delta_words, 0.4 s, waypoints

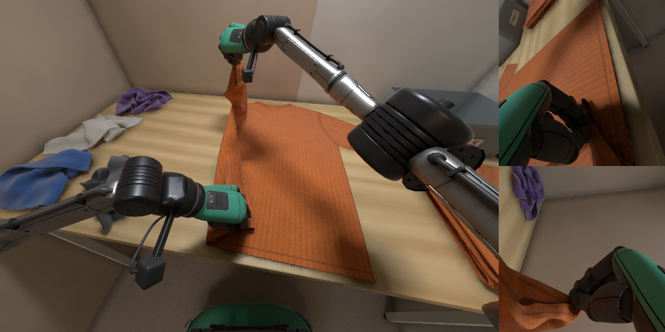R -50 175 632, 1 64 77, -92 -30 26, 0, tips 15 48 123, 22 52 126, 2 50 127, -12 47 122, -28 49 109. L -41 377 158, 0 99 15, -99 2 -12, 0, tips 16 -49 120, 21 -61 126, 5 -56 125, -12 -51 122, -28 -53 109. Base. Head 0 34. Camera 400, 0 74 67, 100 0 0

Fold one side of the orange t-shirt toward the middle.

R right 26 down 8 near 7 tipnear 2 cw 4 tipright 1t506539474i497474486m503485491r500501500l500501500 L left 7 up 13 near 3t505473483i499528488m500510495r500498500l500500500 B500500500
